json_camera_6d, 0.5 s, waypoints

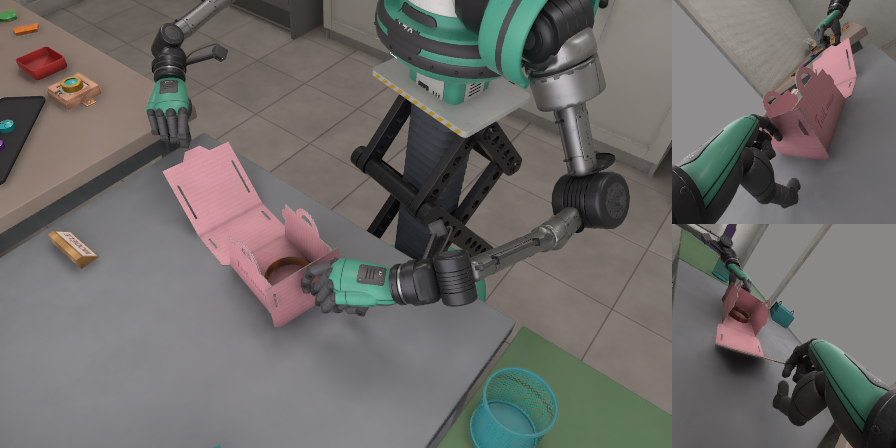R -293 -146 1059, 7 93 36, 14 35 -93, 0, tips 18 35 105, 20 56 106, 6 43 73, -10 40 64, -21 39 58. L -12 121 873, -46 53 71, 87 44 23, 42, tips 15 -8 118, 15 -86 118, 6 -44 74, -10 -40 66, -22 -39 60. Base. Camera 762, 0 -68 -73
{"right": {"position": [-0.293, -0.146, 1.059], "rotation": [0.987, -0.117, 0.108, 0.142, 0.346, -0.927], "gripper": 0.000, "thumb": [0.018, 0.035, 0.105], "index": [0.020, 0.056, 0.106], "middle": [0.006, 0.043, 0.073], "ring": [-0.010, 0.040, 0.064], "little": [-0.021, 0.039, 0.058]}, "left": {"position": [-0.012, 0.121, 0.873], "rotation": [0.191, -0.722, 0.665, 0.869, 0.439, 0.227], "gripper": 0.042, "thumb": [0.015, -0.008, 0.118], "index": [0.015, -0.086, 0.118], "middle": [0.006, -0.044, 0.074], "ring": [-0.010, -0.040, 0.066], "little": [-0.022, -0.039, 0.060]}, "base": [0.000, 0.000, 0.000]}

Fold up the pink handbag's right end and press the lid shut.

{"right": {"position": [-0.299, -0.106, 1.114], "rotation": [0.988, -0.111, 0.106, 0.141, 0.374, -0.917], "gripper": 0.004, "thumb": [0.017, 0.033, 0.106], "index": [0.018, 0.061, 0.107], "middle": [0.006, 0.043, 0.075], "ring": [-0.010, 0.041, 0.066], "little": [-0.021, 0.039, 0.060]}, "left": {"position": [-0.012, 0.122, 0.873], "rotation": [0.191, -0.722, 0.665, 0.869, 0.439, 0.227], "gripper": 0.042, "thumb": [0.015, -0.008, 0.118], "index": [0.016, -0.087, 0.118], "middle": [0.006, -0.044, 0.075], "ring": [-0.010, -0.040, 0.066], "little": [-0.021, -0.039, 0.060]}, "base": [0.000, 0.000, 0.000]}
